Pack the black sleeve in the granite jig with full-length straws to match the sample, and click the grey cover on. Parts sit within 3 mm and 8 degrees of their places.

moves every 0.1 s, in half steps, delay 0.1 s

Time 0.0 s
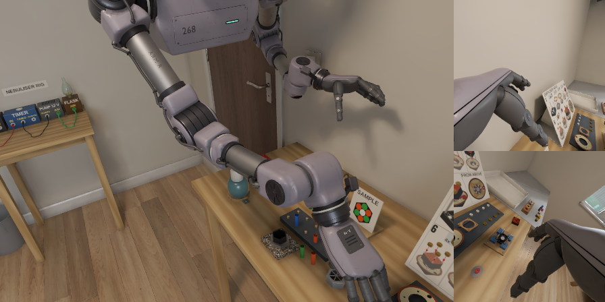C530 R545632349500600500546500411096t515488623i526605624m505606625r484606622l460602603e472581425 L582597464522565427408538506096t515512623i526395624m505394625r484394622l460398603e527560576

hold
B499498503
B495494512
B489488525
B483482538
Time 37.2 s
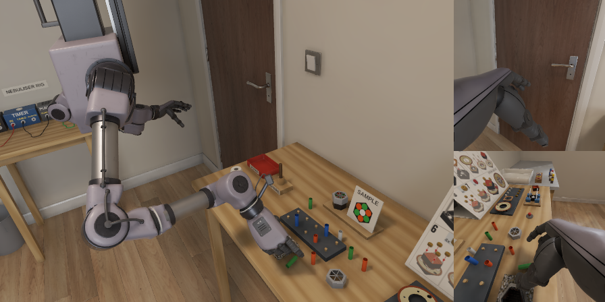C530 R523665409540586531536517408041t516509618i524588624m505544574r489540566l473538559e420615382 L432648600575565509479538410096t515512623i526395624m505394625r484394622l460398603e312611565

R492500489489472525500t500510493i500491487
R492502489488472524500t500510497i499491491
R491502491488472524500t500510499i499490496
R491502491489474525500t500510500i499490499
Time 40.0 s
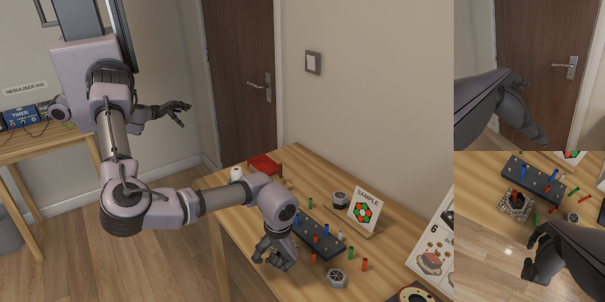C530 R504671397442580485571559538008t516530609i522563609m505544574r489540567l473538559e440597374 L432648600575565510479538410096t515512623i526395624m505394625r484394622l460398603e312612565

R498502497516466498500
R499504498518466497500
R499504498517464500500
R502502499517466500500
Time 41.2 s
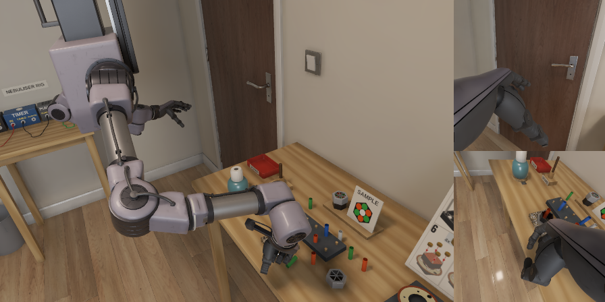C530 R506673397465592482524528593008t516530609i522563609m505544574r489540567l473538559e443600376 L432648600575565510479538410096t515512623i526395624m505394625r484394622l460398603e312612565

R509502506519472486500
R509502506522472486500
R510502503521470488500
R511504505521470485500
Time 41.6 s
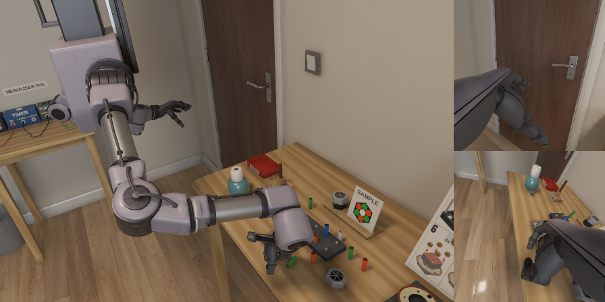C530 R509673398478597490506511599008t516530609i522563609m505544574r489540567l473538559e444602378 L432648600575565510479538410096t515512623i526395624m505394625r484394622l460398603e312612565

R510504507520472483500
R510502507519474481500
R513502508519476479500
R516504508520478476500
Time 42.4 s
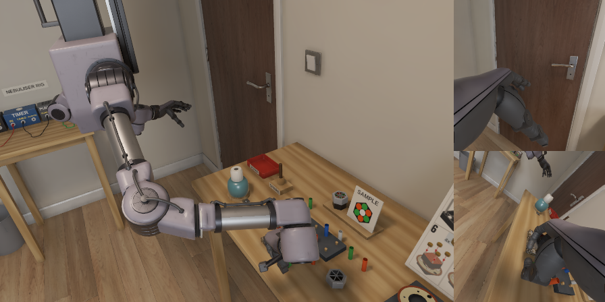C530 R516675403509598515469488594008t516530609i522563609m505544574r489540567l473538559e447605381 L432648600575565510479538410096t515512623i526395624m505394625r484394622l460398603e312612565

R517504510521478475500
R515506511518478474500
R517506510517480475500
R514504509515484479500
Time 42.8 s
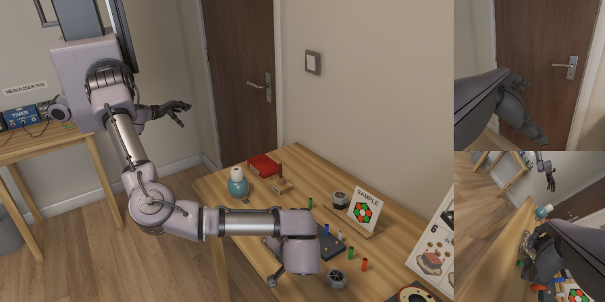C530 R520676405523592532452482586008t516530609i522563609m505544574r489540567l473538559e450608385 L432648600575565510479538410096t515512623i526395624m505394625r484394622l460398603e312612565

R509502506512488486500
R507502503509492491500
R507502503
R505502504
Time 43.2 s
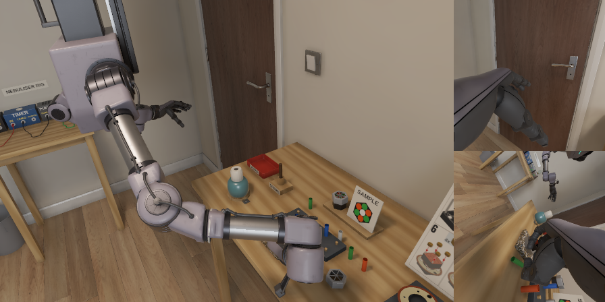C530 R522676407529586541444480580008t516530609i522563609m505544574r489540567l473538559e453610388 L432648600575565510479538410096t515512623i526395624m505394625r484394622l460398603e312612565

R502500503
R501500502
hold
hold
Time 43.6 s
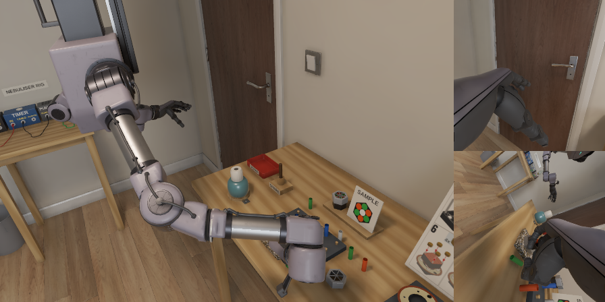C530 R523676407529586541444480580008t516530609i522563609m505544574r489540567l473538559e453610388 L432648600575565510479538410096t515512623i526395624m505394625r484394622l460398603e312612565

hold
R501508502
R502518503499504498500
R505534506499506498500
R505542506499508498500
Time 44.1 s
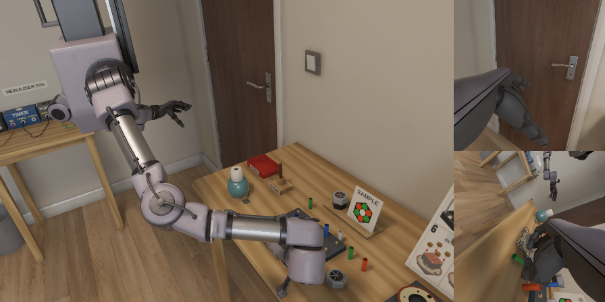C530 R523680408530587540446481582008t516530609i522563609m505544574r489540567l473538559e454612390 L432648600575565510479538410096t515512623i526395624m505394625r484394622l460398603e312612565

R507540507500508500500
R506530505
R504520502499502498500
R501512502
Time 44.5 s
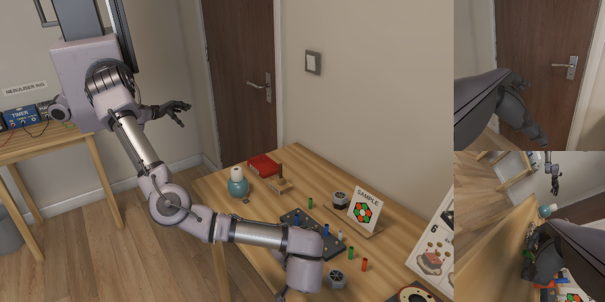C530 R525686409532586539448481584008t516530609i522562609m505544574r489540567l473538559e456615394 L432648599576565510479538410096t515512623i526395624m505394625r484394622l460398603e312611565

Ri500501501
R498506504
Ri500502501
Rt500503500i500498501
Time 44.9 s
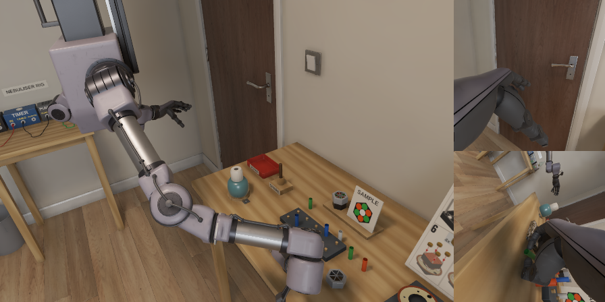C530 R525687409532586539449482584007t516530608i522561609m505544574r489540567l473538559e456615395 L432648599576565509479538410096t515512623i526395624m505394625r484394622l460398603e312612565

Rt500505500i500496501
Ri500496500
Rt500503500i499495500
Rt501499500i500499499r500500499
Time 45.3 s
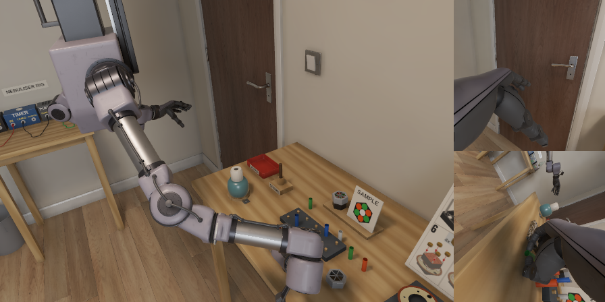C530 R525687409532586539449482584001t515534608i522557610m505544574r489540567l473538559e456615395 L432648599575565510479538410096t515512623i526395624m505394625r484394622l460398603e312612565

Rt501501499i500497498m500500498r500500497l500500499
Rt501502499m500500497l500500497
Rt501503499i500497499m500500497r500500497
Rm500500497r500500497l500500498
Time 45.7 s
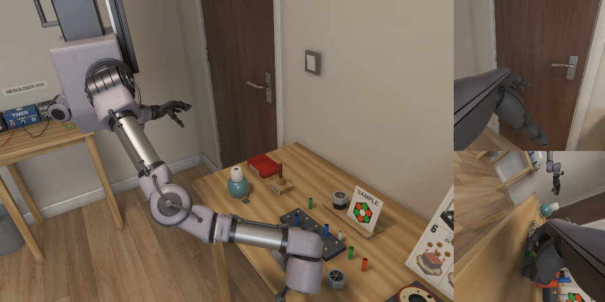C530 R525687409532586538449482584001t515534607i522556609m505544571r489540563l473538557e456615395 L432648600575565510479538410096t515512623i526395624m505394625r484394622l460398603e312612565

Ri500497499m500500497r500500497l500500498
hold
R498498501t501503499m500500497r500501498l500501498
R498494501500502503500
R499486498496504505500m500500497r500501498l500501499
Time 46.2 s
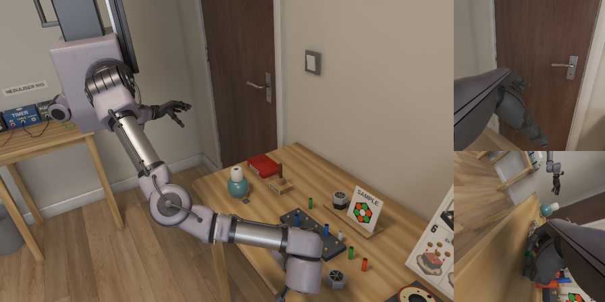C530 R524687409532587538449482584000t515535607i522555609m505544568r489541560l473538554e455615394 L432648600575565510479538410096t515512623i526395624m505394625r484394622l460398603e312612565

R496480495494508509500t501502500i500498500m500500499r500501499
R490480493491514514500t500502500m500500501r500500501
R485484493487520519500i500498499l500500501
R485488493483522525500t500503499
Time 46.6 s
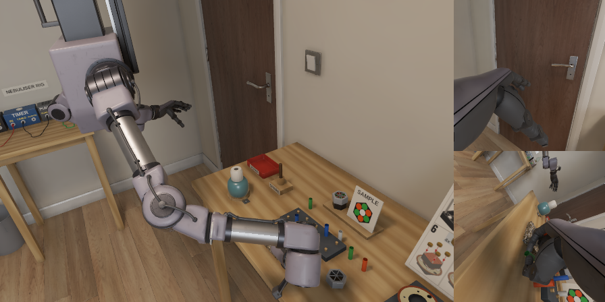C530 R523683408527591531457483589000t515535608i522555610m505544567r488541559l473539554e450613388 L432648600575565509479538410096t515512623i526395624m505394625r484394622l460398603e312611565

R485488493483522525500
R486488491482524526500
R483488490482524526500
R486490491483522525500
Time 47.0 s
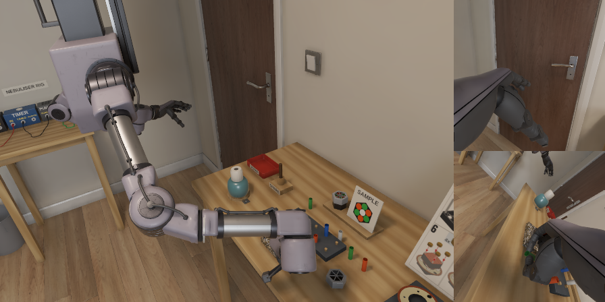C530 R519681406514598515476489596000t515535608i522555609m505544567r488541560l473539555e446609384 L432648600575565509479538410096t515512623i526395624m505394625r484394622l460398603e312611565

R484490492483522525500
R486490491483524525500
R486490491482524523500
R488490494482526523500
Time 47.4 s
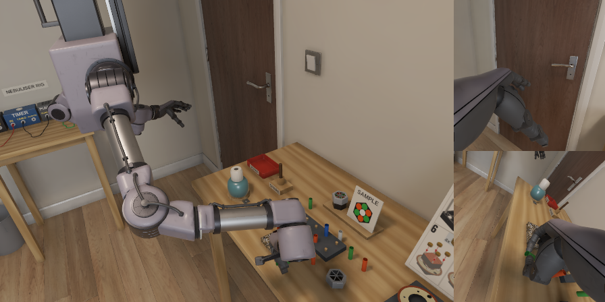C530 R515679403497600501494499600000t515535608i522555609m505544567r488541560l473539555e445607382 L432648600575565510479538410096t515512623i526395624m505394625r484394622l460398603e312612565

R491492494484528519500
R491492494483530515500
R491492494482532513500
R493494497482532513500
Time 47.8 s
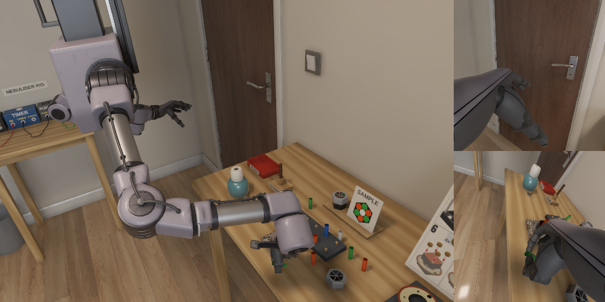C530 R512677401483598491514512598000t515535608i522555609m505544567r488541560l473539555e443604379 L432648600575565510479538410096t515512623i526395624m505394625r484394622l460398603e312612565

R495494496482532513500
R493494497484532512500
R494492495484534512500
R494492495484532512500
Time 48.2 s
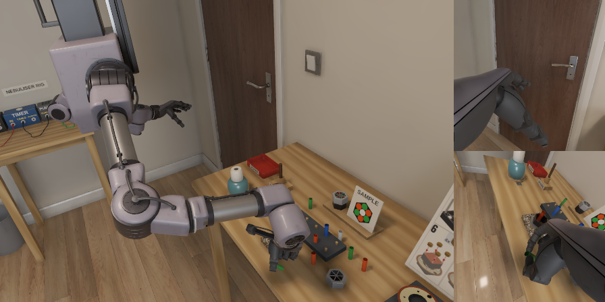C530 R511676400471594484535526590000t515535608i522555609m505544567r488541560l473539555e441602377 L432648600575565510479538410096t515512623i526395624m505394625r484394622l460398603e312612565

R495492496482532513500
R496494498484534512500
R496494498486536508500
R499494498485536503500
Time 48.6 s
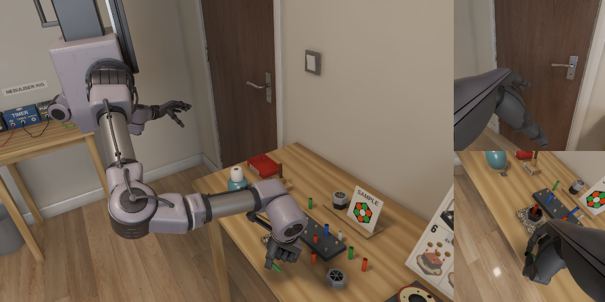C530 R509674400459589482553540575000t515535608i522555609m505544567r488541560l473539555e441601376 L432648600575565510479538410096t515512623i526395624m505394625r484394622l460398603e312612565

R500492500487536499500
R502492503489536498500
R504492502489536498500
R507494503489538498500
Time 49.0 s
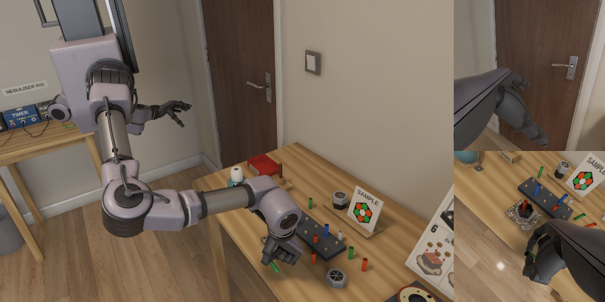C530 R509672400454588485570546555000t515535608i522555609m505544567r488541560l473539555e439596374 L432648599575565509479538410096t515512623i526395624m505394625r484394622l460398603e312612565

R505494504489538498500
R505494504489538498500
R504492502489536498500
R505492504490536497500
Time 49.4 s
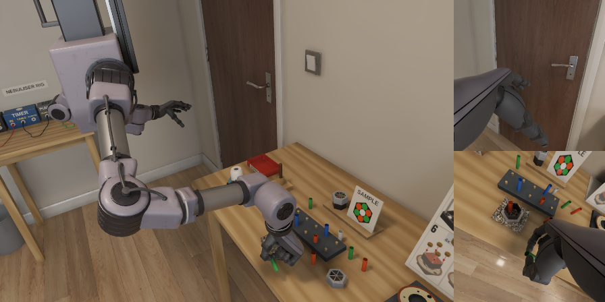C530 R510671401452587491582548530000t515535608i522555609m505544567r488541560l473539555e438595373 L432648600575565510479538410096t515512623i526395624m505394625r484394622l460398603e312612565

R508492504493536493500
R509494506496536491500
R510492507498536487500
R513492508498536487500
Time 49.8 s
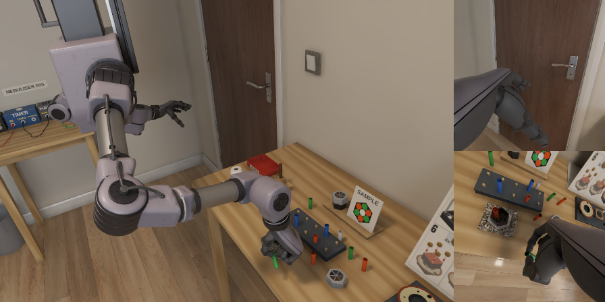C530 R512669402455589499589545504000t515535608i522555609m505544567r488541560l473539555e438592371 L432648600575565510479538410096t515512623i526395624m505394625r484394622l460398603e312612565

R513492508499536486500
R514494509499536486500
R513494508499536486500
R511494509499538486500
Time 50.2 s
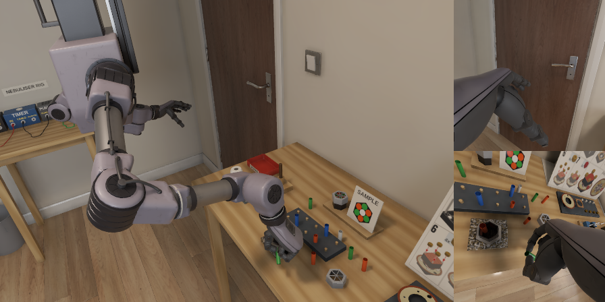C530 R515668404466594509591535480000t515535608i522555609m505544567r488541560l473539555e436591371 L432648599575565510479538410096t515512623i526395624m505394625r484394622l460398603e312612565

R511494509499538486500
R513494508501534484500
R513494511505532484500
R513494511507532483500
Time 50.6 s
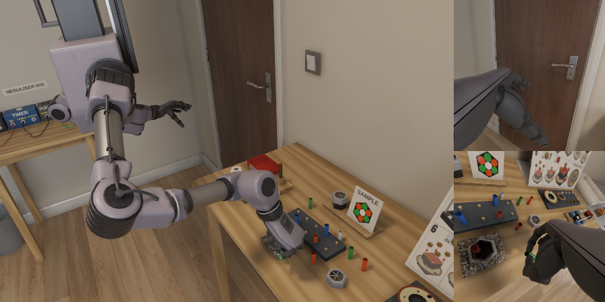C530 R519667406480597517586525457000t515535608i522555609m505544567r488541560l473539555e433596372 L432648600575565510479538410096t515512623i526395624m505394625r484394622l460398603e312612565

R514494509509532479500
R513496511509532479500
R513496511510530480500
R512496513512530479500
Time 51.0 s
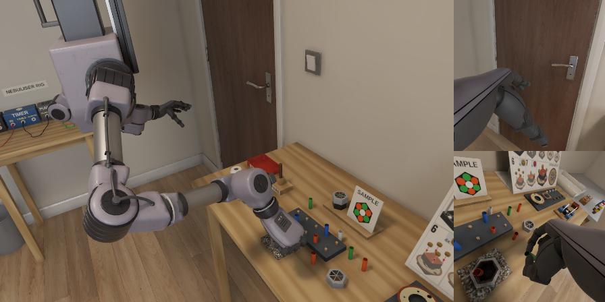C530 R522665409499597525577517439000t515535608i522555609m505544567r488541560l473539555e430602374 L432648599575565510479538410096t515512623i526395624m505394625r484394622l460398603e312612565

R514496512511530477500
R511498512511530477500
R512498513512530479500
R511498512514528478500
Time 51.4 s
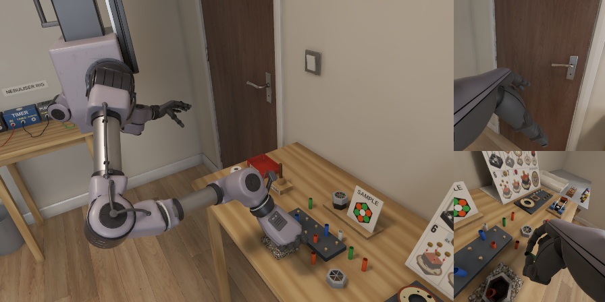C530 R526664412520593531564511424000t515535608i522555609m505544567r488541560l473539555e424613380 L432648600575565510479538410096t515512623i526395624m505394625r484394622l460398603e312612565

R511498512515528477500
R507500512518526477500
R505500514521524478500
R504502512521522478500
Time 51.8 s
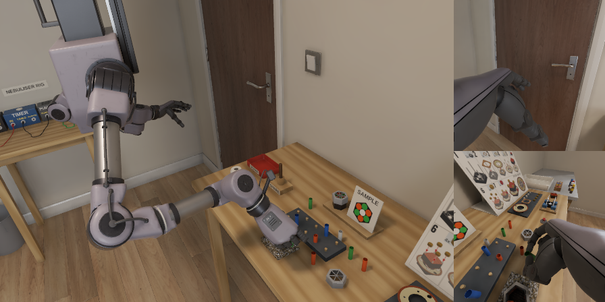C530 R528664414542583536550512414000t515535608i522555609m505544567r488541560l473539555e419621387 L432648600575565510479538410096t515512623i526395624m505394625r484394622l460398603e312612565

R502502513520520476500
R502502516521522475500
R503502515521522475500
R505502514521520475500
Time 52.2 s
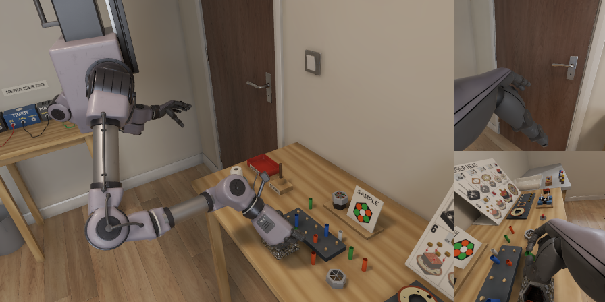C530 R530663417561569539538518409000t515535608i522555609m505544567r488541560l473539555e413627394 L432648600575565510479538410096t515512623i526395624m505394625r484394622l460398603e312612565

R503502515521520478500
R501502512517518483500
R501502509512512486500
R502502506506506491500
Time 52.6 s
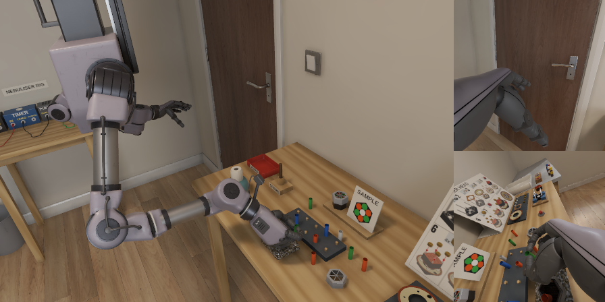C530 R531663420576553538529525408000t515535608i522555609m505544567r488541560l473539555e410632401 L432648600575565510479538410096t515512623i526395624m505394625r484394622l460398603e312612565

R504500505
R502498503
R501498502500500500500
hold
